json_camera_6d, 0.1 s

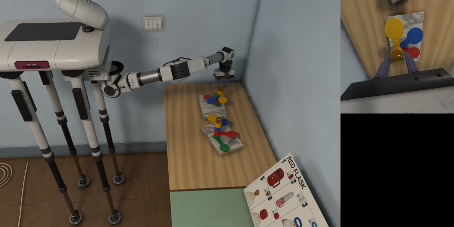R 317 -164 1651, -1 76 65, -98 10 -14, 40. Base. Camera 1124, 0 -76 -65
{"arm": {"position": [0.317, -0.164, 1.651], "rotation": [0.178, 0.637, -0.750, -0.984, 0.104, -0.144], "gripper": 0.040}, "base": [0.000, 0.000, 0.000]}

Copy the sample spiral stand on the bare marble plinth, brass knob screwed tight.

{"arm": {"position": [0.317, -0.164, 1.652], "rotation": [0.612, 0.513, -0.602, -0.791, 0.384, -0.477], "gripper": 0.040}, "base": [0.000, 0.000, 0.000]}
